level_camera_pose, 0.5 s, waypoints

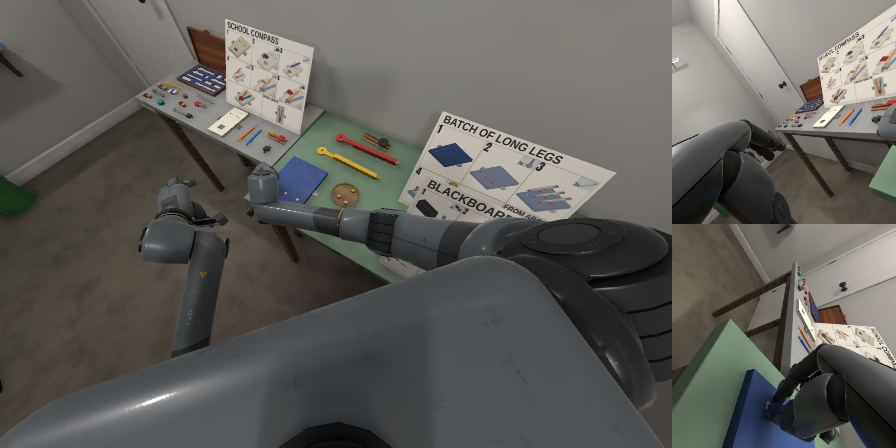R -218 643 495, 28 88 38, -67 -10 73, 0, tips 24 42 123, 25 58 124, 6 34 83, -12 31 78. L -363 502 319, -14 91 39, 49 41 -77, 96, tips 17 13 122, 29 -106 123, 6 -107 125, -18 -107 121. Base. Head -18 63. Camera 675, 0 89 46, 100 0 0
R445661374528588538433490573000t500500500i500500500m500500500r500500500 L409626330486591539549541423096t500500500i500500500m500500500r500500500 B500500500 E500500

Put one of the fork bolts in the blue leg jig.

R445661374534585539432493573000t500502499i500497499m500499501
